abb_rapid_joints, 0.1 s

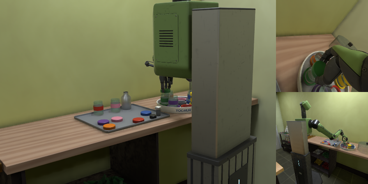R joints 33 37 67 -83 57, 556 -553 116, 1 0 -100, 29 -96 1, 53, tips 15 13 124, 24 81 126, 6 81 125, -10 42 56. Torso joints 796. Base. Camera -599 920 496, 67 -72 -21, -74 -68 -3
MoveAbsJ [32.6,37.1,67.4,-83.5,57.2], vmax, fine, tool0;
g_MoveTo 52.7;
Set_thumb [14.7,13.3,124.4];
Set_index [24.1,80.6,125.5];
Set_middle [6.2,81.3,125.2];
Set_ring [-10.0,42.2,56.5];
Set_torso [796.4];
Set_base [0.0,0.0,0.0];

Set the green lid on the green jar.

MoveAbsJ [32.1,36.6,66.4,-81.7,57.0], vmax, fine, tool0;
g_MoveTo 38.2;
Set_thumb [16.2,35.3,121.2];
Set_index [22.9,69.3,124.4];
Set_middle [6.1,69.8,123.0];
Set_ring [-9.9,41.5,57.0];
